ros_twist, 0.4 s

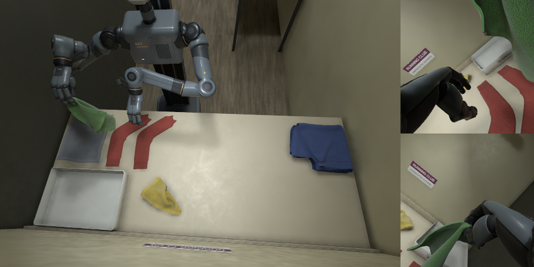R 496 -291 448, 49 1 -87, 87 0 49, 0, tips 17 47 119, 25 59 125, 6 58 124, -13 53 121. L 473 -88 232, 14 -1 -99, -99 9 -14, 43, tips 17 -17 124, 26 -76 125, 6 -77 124, -15 -77 121. Base. Camera 972 274 1196, -39 -3 -92, 0 100 -4

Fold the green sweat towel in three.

right_twist: {linear: {x: 0.001, y: 0.002, z: 0.001}, angular: {x: 0.00, y: 0.00, z: 0.00}}
right_gripper: {position: 0.000}
right_thumb: {thumb_x: 0.000, thumb_y: 0.000, thumb_z: 0.000}
right_index: {index_x: 0.000, index_y: 0.000, index_z: 0.000}
right_middle: {middle_x: 0.000, middle_y: 0.000, middle_z: 0.000}
right_ring: {ring_x: 0.000, ring_y: 0.000, ring_z: 0.000}
left_twist: {linear: {x: 0.000, y: 0.000, z: 0.000}, angular: {x: 0.00, y: 0.00, z: 0.00}}
left_gripper: {position: 0.042}
left_thumb: {thumb_x: 0.000, thumb_y: 0.000, thumb_z: 0.000}
left_index: {index_x: 0.000, index_y: 0.000, index_z: 0.000}
left_middle: {middle_x: 0.000, middle_y: 0.000, middle_z: 0.000}
left_ring: {ring_x: 0.000, ring_y: 0.000, ring_z: 0.000}
cmd_vel: {linear: {x: -0.002, y: 0.000}, angular: {z: -0.176}}
